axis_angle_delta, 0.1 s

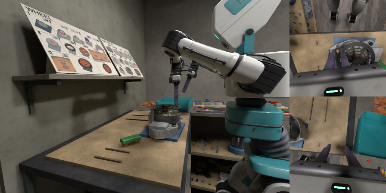R 428 -320 1064, 38 5 -93, 14 -99 0, 60. L 406 -34 1014, 0 0 -100, -28 96 0, 19. Base. Camera 154 806 1153, 50 -86 -11, -87 -50 -3

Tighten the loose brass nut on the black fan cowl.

right position: 0.0 0.0 0.0
left position: 0.0 0.0 -0.1; rotation: 0.00 0.00 1.00 26.8
base: 0.0 0.0 0.0
